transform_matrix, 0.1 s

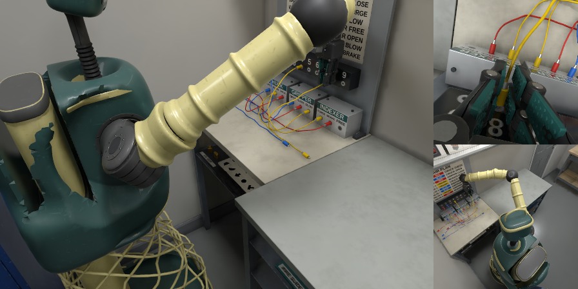R 831 -85 1077, 0 0 -100, -1 100 0, 12. Base. Camera -24 -911 1585, 35 75 -56, 88 -47 -9
matrix: -1.000 -0.013 -0.005 0.831 -0.013 1.000 -0.004 -0.085 0.005 -0.004 -1.000 1.077; gripper: 0.012
base: 0.000 0.000 0.000

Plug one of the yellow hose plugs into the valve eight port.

matrix: -1.000 -0.012 0.004 0.840 -0.012 1.000 -0.005 -0.085 -0.004 -0.005 -1.000 1.077; gripper: 0.000
